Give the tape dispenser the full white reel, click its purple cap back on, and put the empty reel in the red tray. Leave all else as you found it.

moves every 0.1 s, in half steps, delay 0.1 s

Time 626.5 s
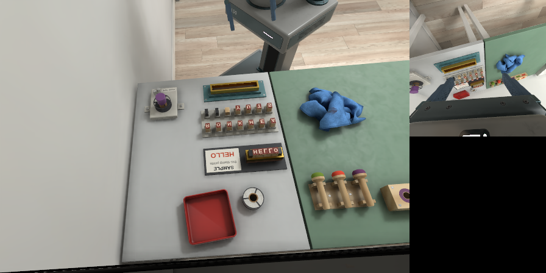C563 R529621402518581444598479501110e557519492

hold
B505500496
B518500485
B534499471
B547498459
B552498455
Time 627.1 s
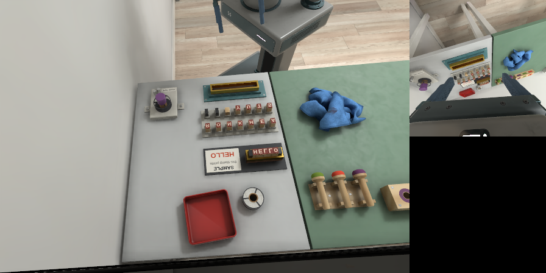C563 R512621398513581442598479494110e547519485

R498500501 B550498458
B540499467
B525499480
hold
hold
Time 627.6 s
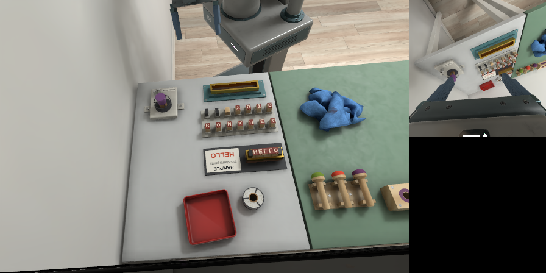C563 R487622393508581441596479484110e531519477

R503498500
hold
hold
hold
R499500499501508496460
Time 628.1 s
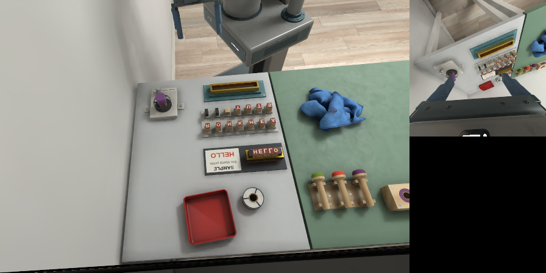C563 R489621393508581441597479484110e532519477

R496500496502518490460
R490500490502536479460
R485500487503552469500
R479502481503568458500
R476502478503578452500
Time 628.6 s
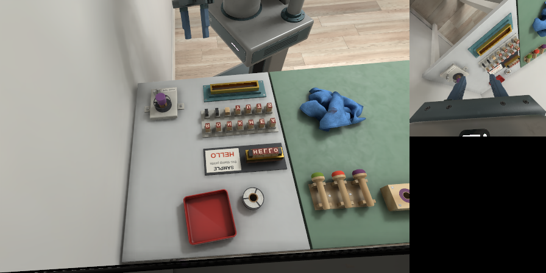C563 R485621390504581441577459450053e530519474

R471504473502586451500
R468506470501588449500
R465508467498588449500
R464512466496590450500
R465512464494590450500
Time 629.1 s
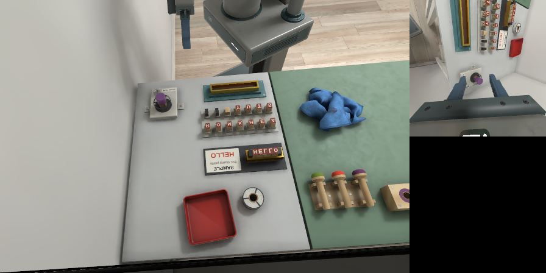C563 R477624382494581441495441420053e524519467

R466514466491588450500
R464516466489588452500
R462520467488590450500
R464520466485588450500
R465522467484588452500
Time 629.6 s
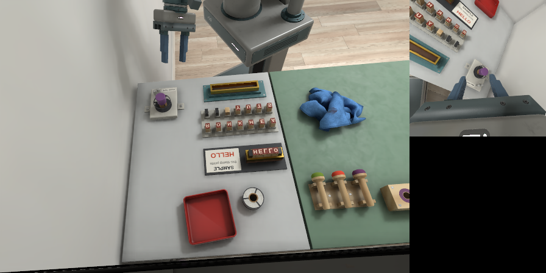C563 R467629373483579442418456464053e516521458

R465522467481588452500
R466524468479584453500
R469522471481574460500
R473520476482562467500
R480516480486544477500
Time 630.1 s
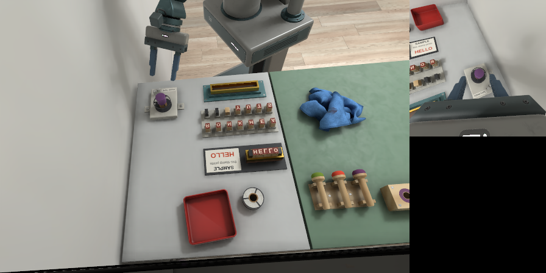C563 R459635365473578444406493535053e508524447

R483514486492528489500
R487508490496514496500
R493504493497506500500
hold
R500500500
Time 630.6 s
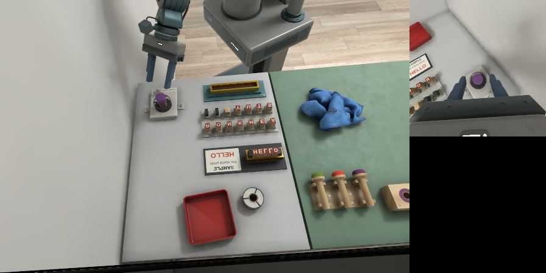C563 R456637363470577444412500547053e510526441

hold
hold
R497512491500500500497
R493526482
R490536479
R492538483
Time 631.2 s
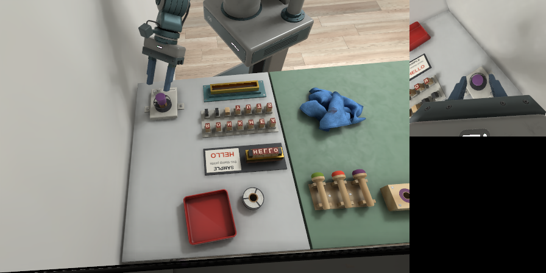C563 R455641360470577444412500547050e509529435

R496538490500500500500
R500536494
R499530499
R499522501
R499514501
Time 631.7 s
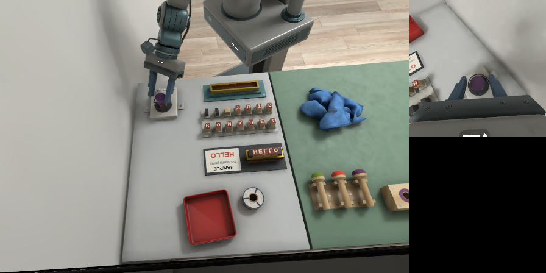C563 R454650358470577444412500547050e509533425

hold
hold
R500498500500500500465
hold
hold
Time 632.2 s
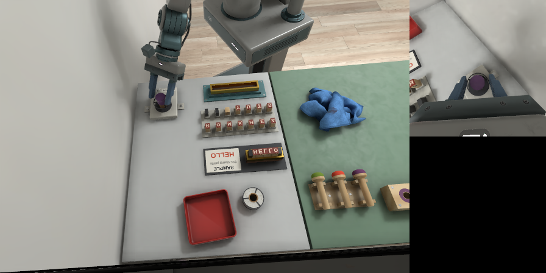C563 R454651358470577444412500547031e509534425

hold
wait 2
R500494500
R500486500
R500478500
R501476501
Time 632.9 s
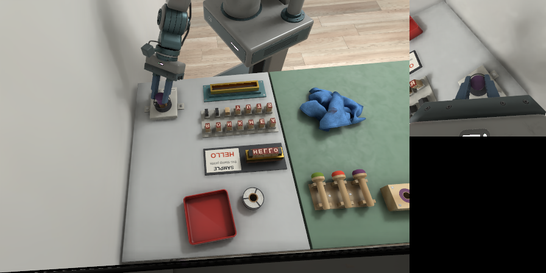C563 R454649358470577444412500547030e509533427

R500480500
R500478500
R500486503
hold
R501500499
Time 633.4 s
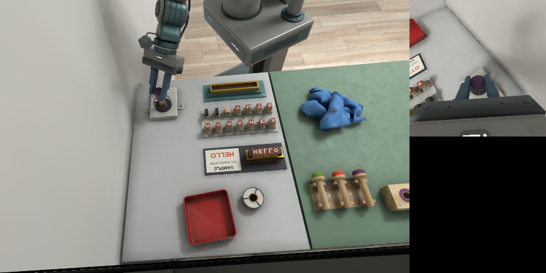C563 R454645358470577444412500547030e509530431

hold
R500498497
R504500482500498500500
R509500461500494500500
R515498435500490500500
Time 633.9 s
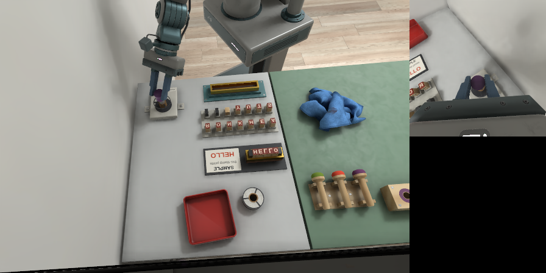C563 R455645354471577444411500545030e508531430

R521496418500488500500
R525496406500486500500
R525496403500486500500
R521504407499488499500
R519516417499488499500
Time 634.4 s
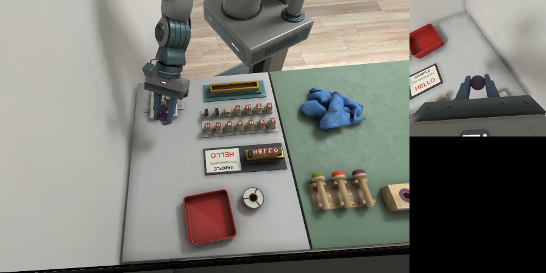C563 R461645330478578441406500535030e496538425

R515540444
R507558473
R506560492
R501552499e552524447
R499536501e530520465
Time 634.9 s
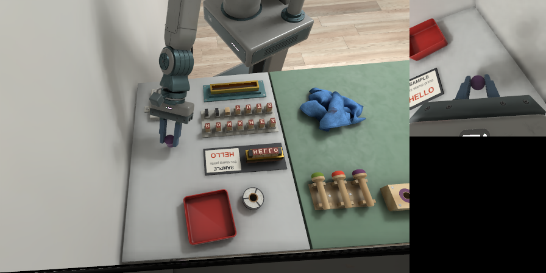C563 R464658322480578440405500532030e502547410

R497524503e517514480
Re510506490
hold
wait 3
R500502500
R501502501
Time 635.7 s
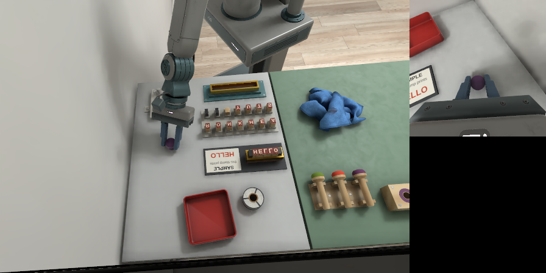C563 R463661322480577440405500532030e504549407

R501504501
hold
hold
R500500500500500500500
hold
hold
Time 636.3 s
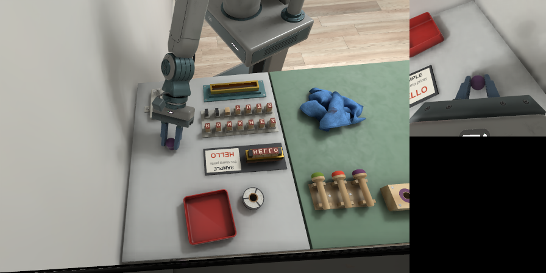C563 R463661322480577440405500532030e505549407

hold
R500500500500500500518
hold
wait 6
R500498500
hold
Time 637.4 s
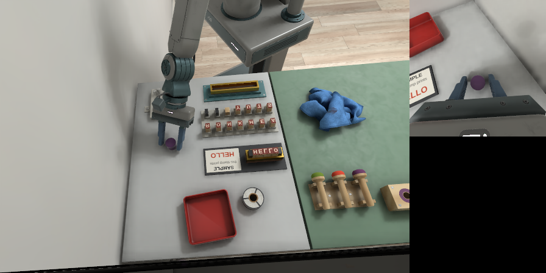C563 R463661322480577440405500532048e505549407

R497498500
hold
hold
R501484501
R501464504500504500500
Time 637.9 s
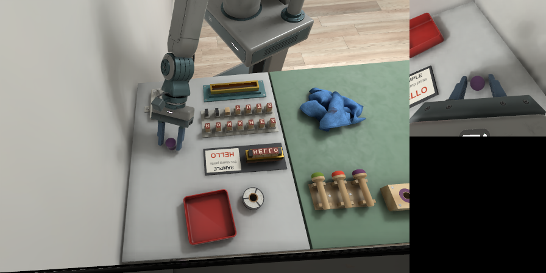C563 R463660322480577440405500532048e504548408

R497444517500508500500
R493438532499508501521
R485456559499508501500
R481484583499510501500
R476500593497510500500
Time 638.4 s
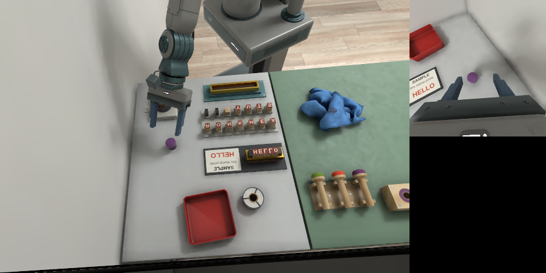C563 R460648334474576441408499539069e509538418

R476502593497510500500
R475504594499510501500
R481508586499510501500
R487522561
R491534534
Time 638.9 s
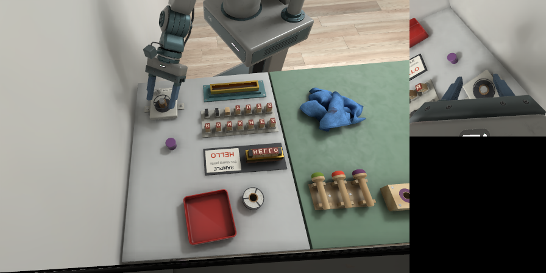C563 R455650357469575441411500546069e514535421

R494538514
R499530504500502500500
R500516500
hold
R500500500
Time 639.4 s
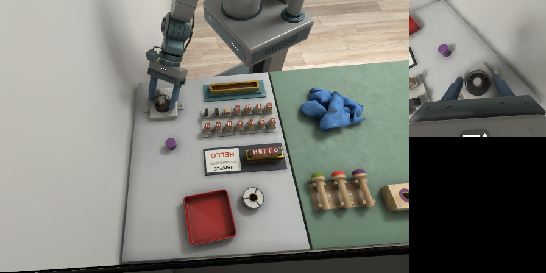C563 R455657358469575442412500547069e514539416

R500500500500500500482
R500500500
hold
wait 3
R500478500
R500456500
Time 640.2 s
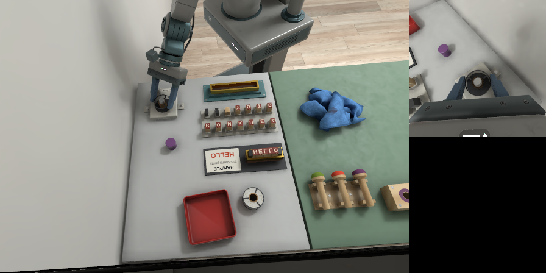C563 R455657358469575442412500547055e514538417

R500440500
R501436496
R510438476501496499500
R520446455501494499500
R528468428500492500500
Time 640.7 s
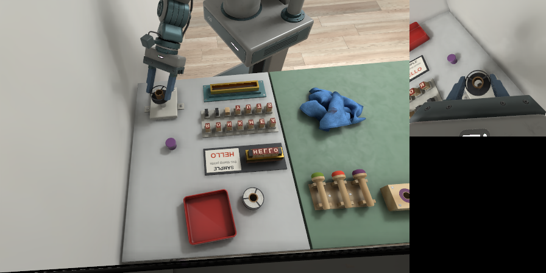C563 R456641355470575441411500546055e513530431

R536490409499488501500
R542504400500486500500
R544506399500486500500
R542504400499488499500
R544504399499486499500
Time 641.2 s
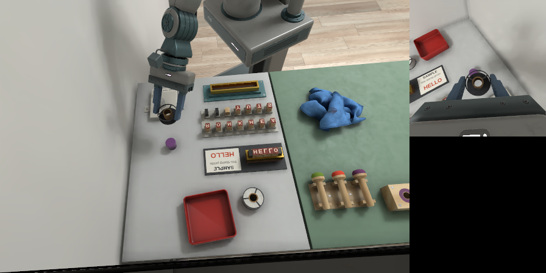C563 R466639330476575439407499536055e504536424

R541502399497486500500e435546468
R544502399497486500500e452550457
R548504397500486500500e461556451
R544504399500486500500
R542504400500486500500
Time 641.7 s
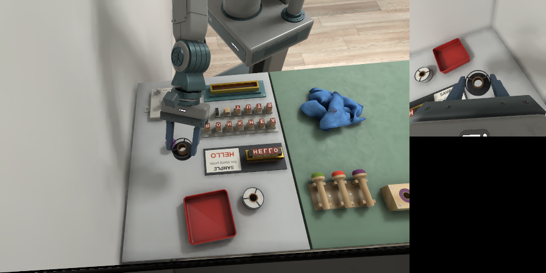C563 R478640303484576436403500524055e490550413

R545504400497486500500
R545504400497486500500
R544506402499486501500
R541512407500488500500
R535522418499490499500
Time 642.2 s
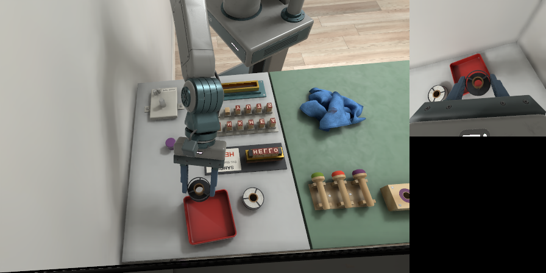C563 R489642277492576435401500512055e487572397

R522530448497494500500
R512532478
R504518496
R500506500
hold
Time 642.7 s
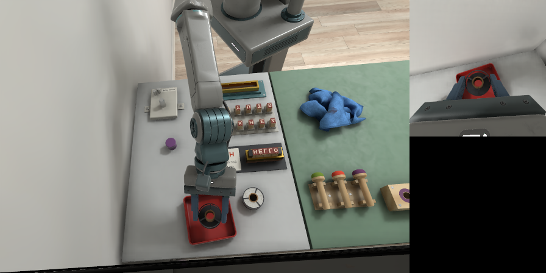C563 R493648268494575434400500509055e490582391

hold
R497514508
R496530516
R496542513
R499546504
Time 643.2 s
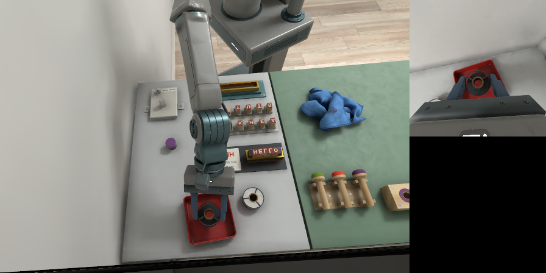C563 R492654270494575434400500508055e489582392

R501540499
R500526500
hold
hold
R500500500
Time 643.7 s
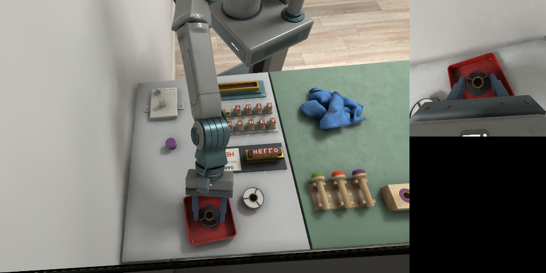C563 R492660270494575434400500508055e489585390

hold
R500500500500500500510
R500500500500500500509
hold
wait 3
R500480500
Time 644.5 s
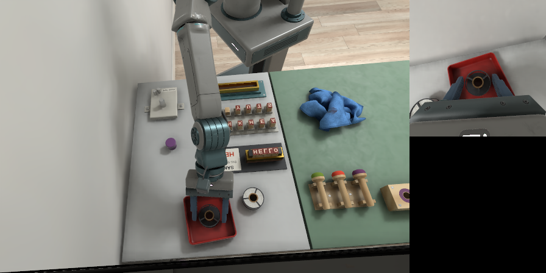C563 R492660270494575434400500508064e489585390

R501460501
R506438506
R514434511501500501512
R541450525503494500500e514446520
R569476539501490499500e520442520
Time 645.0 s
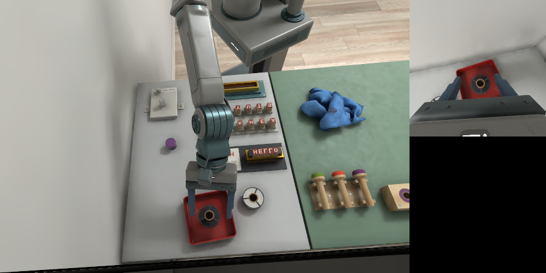C563 R496647272495575434400500507076e490575394

R584496546500488500500
R584506549500488500500
R579508546503488500500
R572506542503490500500
R553506532501492499500
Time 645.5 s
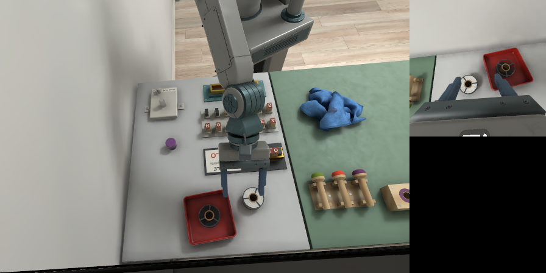C563 R517647284502576435400500497076e498563398

R537504520
R515502510500498500500
hold
hold
hold
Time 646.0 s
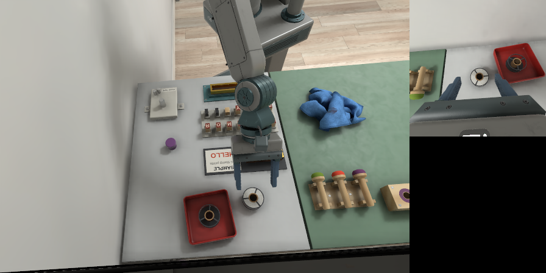C563 R522648287503576435400500494076e500560399

R499510487
R499520476
R499532470
R500536475
R499536484
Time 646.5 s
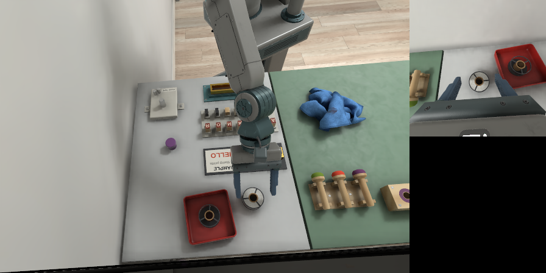C563 R522654281503576435400500494076e500567394

R500534492
R500528497
R500524500
R499514501
hold
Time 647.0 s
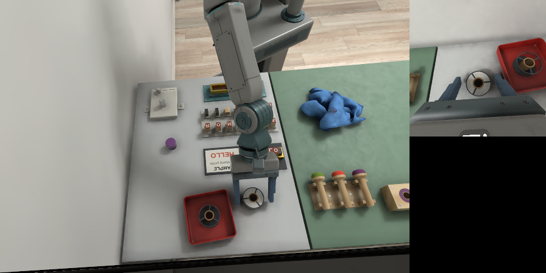C563 R522661280503576435400500494076e502571392

hold
R501498501500500500474
hold
R500500500
hold
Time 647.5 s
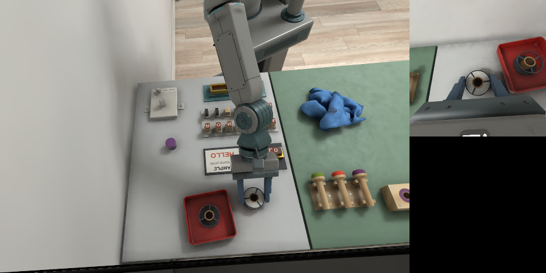C563 R522661280503576435400500494055e502571392

hold
R500500500
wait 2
R500478500
R499454501
R494426506
R487414513
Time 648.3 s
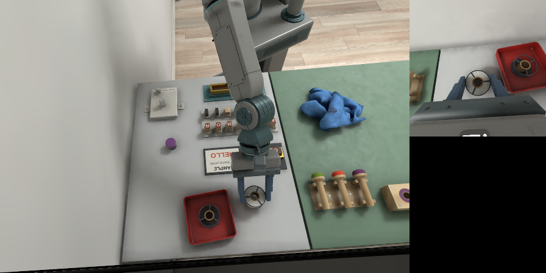C563 R522652281503576435400500495055e499567395

R470424535500506500500
R450450560500512500500
R434476576500514500500e499428559
R430492580501516499500e508434557
R430500583501518499500e515440553
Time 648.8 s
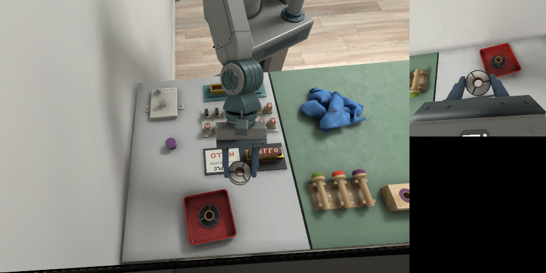C563 R508640296497576435400500504055e498550409

R428500584501518501500e521446550
R427500583501516501500e525450546
R428502581501516501500e532456541
R430502583500518500500e545460535
R432502583501518499500e565466526
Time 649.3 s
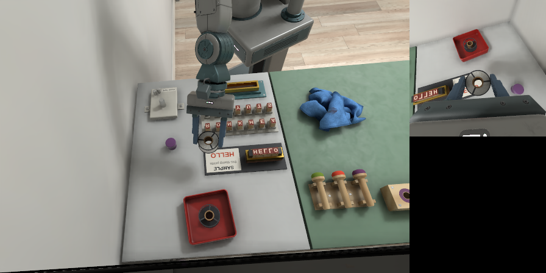C563 R489640318487576436402500520055e506537420

R431502584503518500500e569474519
R430502583501518501500
R427500583500518500500
R425500584500518500500
R425500584500518500500
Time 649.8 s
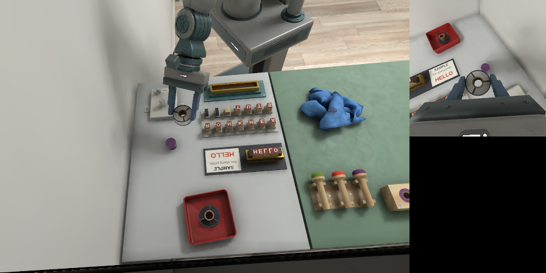C563 R471640340477576439406500535055e517532426

R430502580501516501500
R434508576501516501500
R443516567500514500500
R464526543500508500500
R483532520
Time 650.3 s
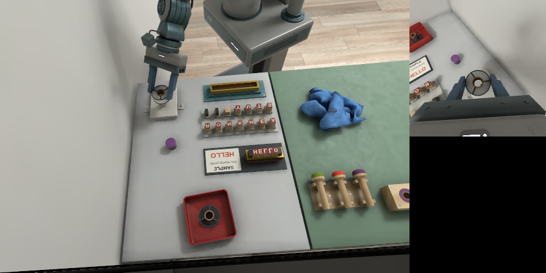C563 R455644358470576442412500547055e516531428

R496522504
hold
hold
hold
hold
hold
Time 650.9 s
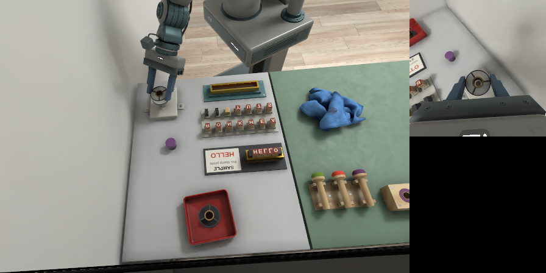C563 R455646359470576443412500547055e516532425

R499508499
R499516499
R499522499
R500522500
R500528500
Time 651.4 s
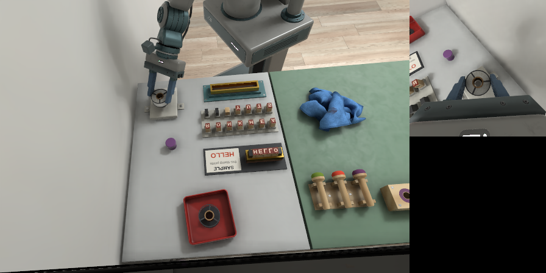C563 R454650358470576443411500547055e516535421

R500530500
R500528500
R500520500
hold
R500502500
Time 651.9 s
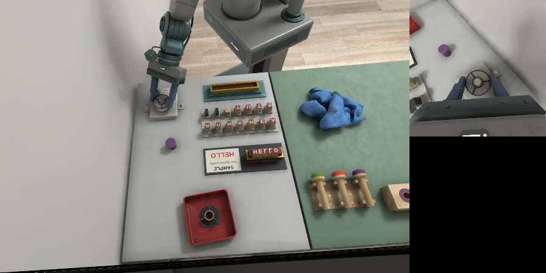C563 R454657358470576442411500546055e516539415

hold
hold
R500500500500500500510
hold
hold
hold
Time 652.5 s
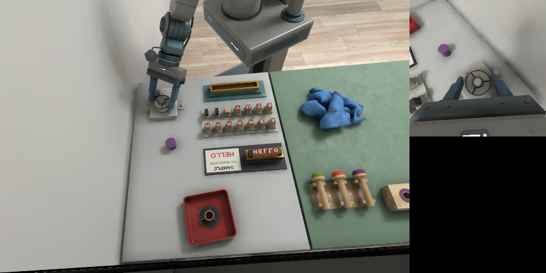C563 R454657358470576442411500547065e516539415

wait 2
R500478500
R501456499
R509442480500498500500
R516448454501494499487
R526472424501490499500
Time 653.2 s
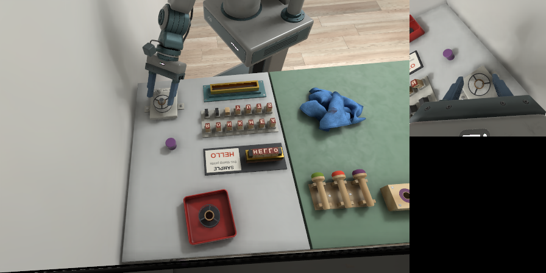C563 R456647355470576442411500546065e515533424

R532496407501486499500
R535512401503484500500
R531512408500484500500
R525508431500488500500
R518504455500492500500e479514487
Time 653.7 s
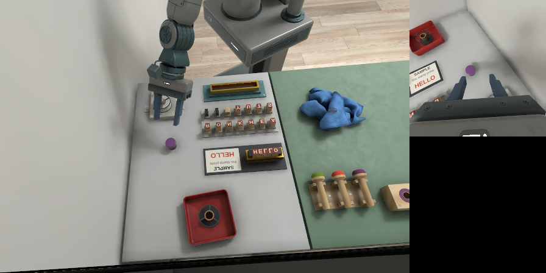C563 R464647332478577440406500534052e508539418

R509500477e489506494
Re497502497
hold
hold
R496510490
